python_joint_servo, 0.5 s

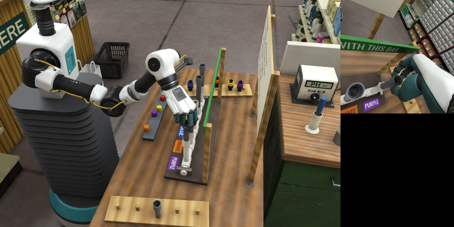R joints 74 6 70 -22 -106 28, 643 -354 235, 3 -2 -100, 70 -71 4, 16, tips 15 29 123, 24 61 125, 1 59 124, -10 42 56, -22 42 51. Torso joints 267. Base. Camera 710 -1073 906, -12 75 -65, 99 14 -3
arm.servo_j([1.296, 0.108, 1.222, -0.391, -1.845, 0.487])
arm.gripper.move(0.016)
arm.move_thumb(0.015, 0.029, 0.123)
arm.move_index(0.024, 0.061, 0.125)
arm.move_middle(0.001, 0.059, 0.124)
arm.move_ring(-0.010, 0.042, 0.056)
arm.move_little(-0.022, 0.042, 0.051)
torso.move(0.267)
base.move(0.000, 0.000, 0.000)

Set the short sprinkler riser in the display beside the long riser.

arm.servo_j([1.261, 0.110, 1.221, -0.381, -1.829, 0.498])
arm.gripper.move(0.002)
arm.move_thumb(0.019, 0.066, 0.107)
arm.move_index(0.021, 0.042, 0.117)
arm.move_middle(0.005, 0.041, 0.116)
arm.move_ring(-0.011, 0.043, 0.055)
arm.move_little(-0.021, 0.042, 0.051)
torso.move(0.266)
